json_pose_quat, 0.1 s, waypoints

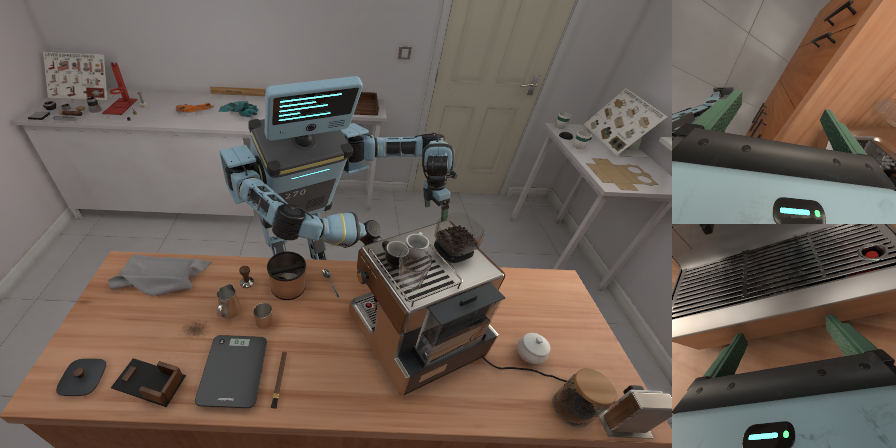R 611 90 36, 82 -4 -57, -5 -100 0, 110. L 477 378 176, 11 13 -99, 98 -16 9, 110. Base. Camera 1263 -500 1075, -65 37 -66, 46 89 3
{"right": {"position": [0.611, 0.090, 0.036], "rotation": [0.014, 0.886, -0.022, 0.463], "gripper": 0.110}, "left": {"position": [0.477, 0.378, 0.176], "rotation": [0.011, -0.757, -0.648, -0.085], "gripper": 0.110}, "base": [0.000, 0.000, 0.000]}

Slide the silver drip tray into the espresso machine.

{"right": {"position": [0.617, 0.089, 0.036], "rotation": [0.013, 0.885, -0.020, 0.464]}, "left": {"position": [0.478, 0.378, 0.176]}, "base": [0.000, 0.001, 0.001]}
